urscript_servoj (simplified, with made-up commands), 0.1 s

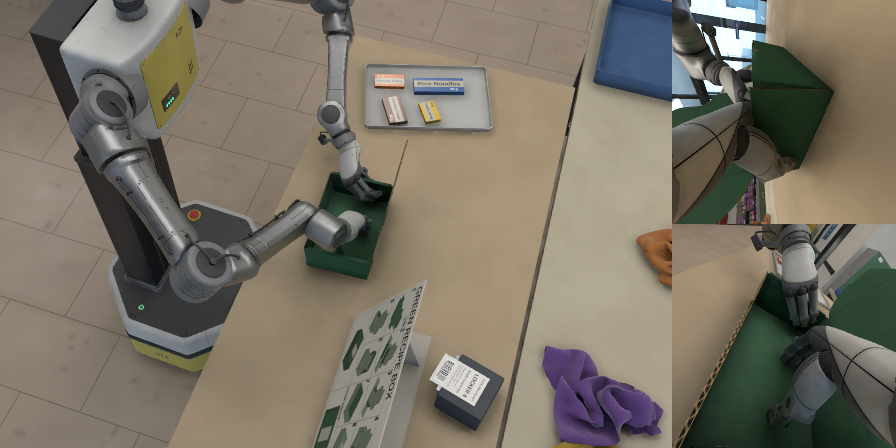R joints 56 43 -85 101 65 -31 -8, 576 -51 18, 6 1 -100, 18 98 2, 71, tips 11 5 134, 25 92 135, 7 93 135, -11 95 131. L joints 47 51 -95 100 -42 -29 55, 588 112 34, 75 5 -66, -12 99 -7, 8, tips 17 -40 134, 24 -63 133, 6 -64 134, -11 -66 131. Torso joints 802. Base. Camera 906 -1062 1713, -19 52 -83, 94 35 1
right: servoj([0.9837, 0.7525, -1.4883, 1.7613, 1.1339, -0.5403, -0.1455])
right: rq_move(80)
right: set_thumb([0.011, 0.005, 0.134])
right: set_index([0.025, 0.092, 0.135])
right: set_middle([0.007, 0.093, 0.135])
right: set_ring([-0.011, 0.095, 0.131])
left: servoj([0.8158, 0.8945, -1.6541, 1.7447, -0.7370, -0.4980, 0.9537])
left: rq_move(236)
left: set_thumb([0.017, -0.040, 0.134])
left: set_index([0.024, -0.063, 0.133])
left: set_middle([0.006, -0.064, 0.134])
left: set_ring([-0.011, -0.066, 0.131])
set_torso([0.802])
set_base([0.000, 0.000, 0.0000])

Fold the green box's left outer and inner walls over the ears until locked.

right: servoj([0.9677, 0.7444, -1.4970, 1.7340, 1.1516, -0.5104, -0.1795])
right: rq_move(89)
right: set_thumb([0.011, 0.010, 0.133])
right: set_index([0.025, 0.094, 0.135])
right: set_middle([0.007, 0.092, 0.135])
left: servoj([0.8026, 0.8892, -1.6446, 1.7407, -0.7697, -0.5196, 0.9442])
left: rq_move(233)
left: set_thumb([0.017, -0.040, 0.133])
left: set_index([0.024, -0.065, 0.133])
left: set_middle([0.006, -0.066, 0.134])
left: set_ring([-0.011, -0.068, 0.131])
set_torso([0.800])
set_base([0.000, 0.000, 0.0001])
